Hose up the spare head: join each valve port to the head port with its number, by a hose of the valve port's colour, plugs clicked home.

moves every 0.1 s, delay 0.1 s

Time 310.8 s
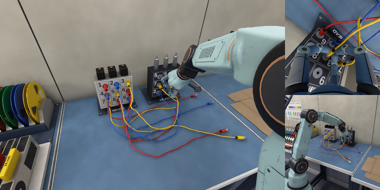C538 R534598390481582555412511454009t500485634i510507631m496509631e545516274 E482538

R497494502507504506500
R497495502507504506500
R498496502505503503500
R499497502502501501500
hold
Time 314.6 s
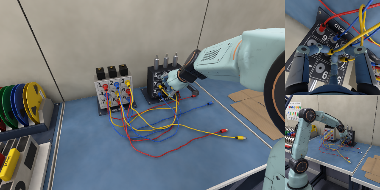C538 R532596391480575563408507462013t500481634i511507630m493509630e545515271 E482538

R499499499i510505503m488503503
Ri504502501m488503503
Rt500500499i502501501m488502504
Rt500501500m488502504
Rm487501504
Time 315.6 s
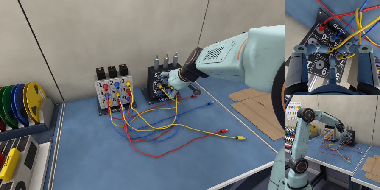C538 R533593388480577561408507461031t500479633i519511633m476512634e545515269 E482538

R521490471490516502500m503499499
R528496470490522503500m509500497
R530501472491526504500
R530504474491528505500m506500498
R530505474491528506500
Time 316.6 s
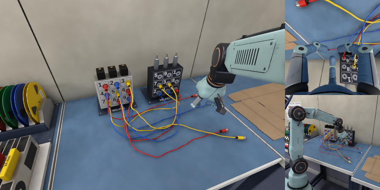C538 R563594358508593537413488548028t500479633i519511633m481511633e545510253 E482538

R530512476491528505500
R531513475491528505500
R531514475491527505500
R530515475491527505500
R530515476491527505500
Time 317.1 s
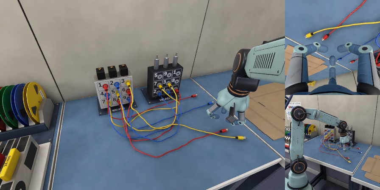C538 R580601343511598516451491586028t500479633i519511633m481511633e545511256 E482538

R529518477492526505500
R526522479493524505500
R519524484494517503500
R509523493497508501500
R502516499
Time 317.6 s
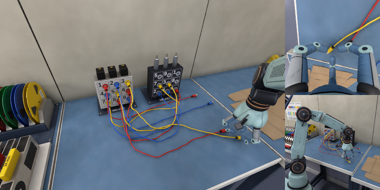C538 R593614332505600500490501600028t500479633i519511633m481511633e550513265 E482538

hold
R499501500
hold
R500500500
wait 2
R506503505500499500500
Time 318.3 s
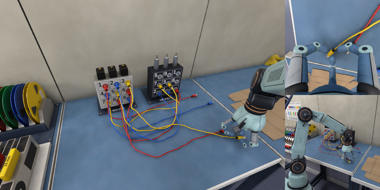C538 R593616332505600500490501600028t500479633i519511633m481511633e550513266 E482538

R511506509500498500500
R510509507
R506509504500499500500
R502508502
R500507501
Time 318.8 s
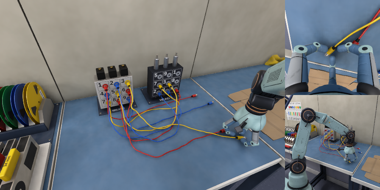C538 R597619335505600499488501599028t500479633i519511633m481511633e553515270 E482538

R500505500
hold
hold
Rt500504500i496498501m504497500
hold
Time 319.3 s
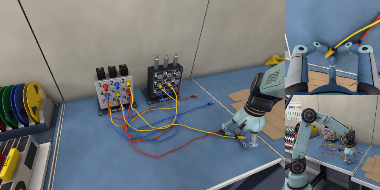C538 R597621335505600500488501599027t500479633i519511632m481511633e554515271 E482538

Rt500504500m504497500
Rt500504500i496497500m505498500
Rt500504500i496497500m505498500
Rt500498500i496497500m500500499
Rt500504497i493496496m507496495
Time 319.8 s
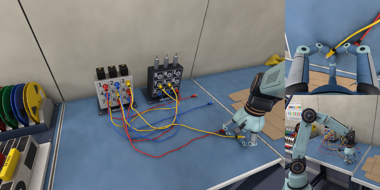C538 R597621335505600500488501599018t500484633i516509633m487508634e554515271 E482538

Rt500514490i482490486m518489485
Rt500522484i476486476m526485475
Rt500522483i477485476m524484475
Rt500521485i480486480m519485479
Rt500517489i483488485m514486485
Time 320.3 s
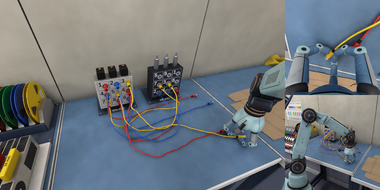C538 R597621335505600500488501599008t500486631i509507629m496508629e554515271 E482538

Rt500516490i485489487m513487487
hold
Rt500517489i484488486m513486486
hold
R500494500t500514491i487490489m510488489
R499483500t500512493i490492492m508489492
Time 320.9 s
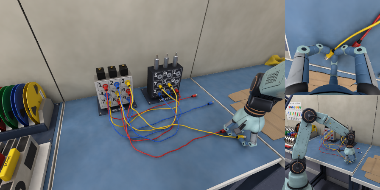C538 R597621335505600500488501599008t500485632i509507630m496508629e554515271 E482538

R494473503501495499500t500511494i492493494m506491494
R484467508503487498500t500510495i493493495m505491495
R474466513504480497500t500509495i494494496m504492496
R468467516505475496500
R466469518505473496500
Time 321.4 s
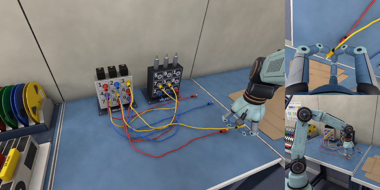C538 R591607339508600505470498595008t500484633i509507631m495508630e549513263 E482538

R465470519505472496500t500510494i493494495
R464471519505472496500t500511494i492493494m505491494
R465473518506472497500m506491494
R465477518506472497500
R466480518506472496500
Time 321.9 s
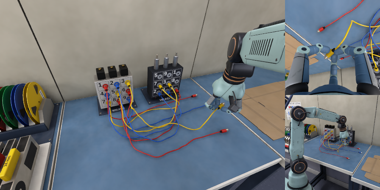C538 R571590349510598520426494566008t500484633i509507631m495508631e545511254 E482538

R465484519506472496500
R466488519505472496500
R466492519505472496500
R466495519506472497500
R465498519506472497500
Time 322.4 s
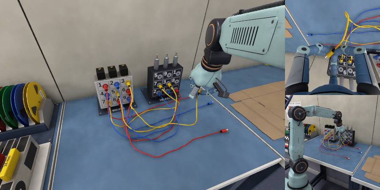C538 R552582360504594533402498518008t500484633i509507631m495508631e545510253 E482538

R465500519506472496500
R466502519506472496500
R466503520506472497500
R469505522505476497500
R476511524503484498500
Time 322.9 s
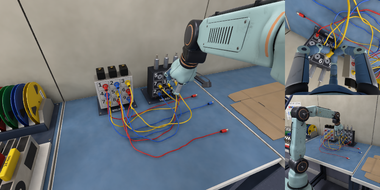C538 R532582371491590542406507465008t500484633i509507631m495508631e545512259 E482538

R483513523502491499500
R491512518t500510495i494495496m504492496
R496508511501499501500t500509495i495495496m503493496
R498504506i496495497m502493497
R500502503
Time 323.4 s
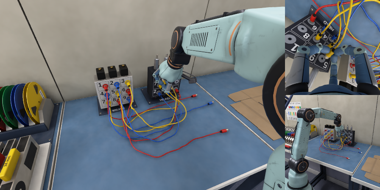C538 R524588382486589543414510450009t500484634i509507631m495508631e544515271 E482538

R500501501
hold
hold
hold
hold
R500500505501497498500
